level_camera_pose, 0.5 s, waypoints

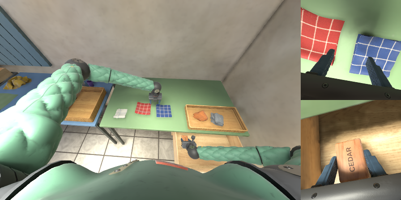R 325 977 275, 4 77 64, 100 0 -6, 55. L 41 769 556, 0 100 0, 100 0 -3, 69. Base. Head 0 52. Camera 1665, 0 79 61, 100 0 0
R581744319504577564600500494055 L510692389500600500600500497069 B500500500 E500500

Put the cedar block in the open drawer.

R581747322504577564600500494040 E501500
